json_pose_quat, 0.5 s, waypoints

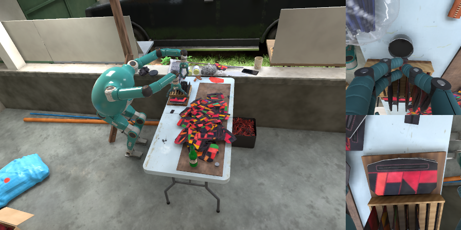R 591 13 80, -1 0 -100, -100 -1 1, 126, tips 0 -94 133, 12 93 134, -12 93 135. L 594 324 92, 1 -34 -94, 100 1 1, 0, tips 0 6 144, 12 -9 146, -12 -9 146. Base. Camera 1077 -1576 1312, -25 71 -66, 97 23 -11
{"right": {"position": [0.591, 0.013, 0.080], "rotation": [0.003, 0.711, -0.703, -0.003], "gripper": 0.126, "thumb": [0.000, -0.094, 0.133], "index": [0.012, 0.093, 0.134], "middle": [-0.012, 0.093, 0.135]}, "left": {"position": [0.594, 0.324, 0.092], "rotation": [0.126, 0.695, 0.698, -0.118], "gripper": 0.000, "thumb": [0.000, 0.006, 0.144], "index": [0.012, -0.009, 0.146], "middle": [-0.012, -0.009, 0.146]}, "base": [0.000, 0.000, 0.000]}

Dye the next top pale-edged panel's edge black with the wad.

{"right": {"position": [0.592, 0.017, 0.019], "rotation": [0.000, 0.709, -0.705, -0.002], "middle": [-0.012, 0.093, 0.134]}, "left": {"position": [0.594, 0.323, 0.092], "rotation": [0.127, 0.694, 0.698, -0.118], "gripper": 0.001, "thumb": [0.000, -0.017, 0.130], "index": [0.012, 0.009, 0.137], "middle": [-0.012, 0.009, 0.137]}}
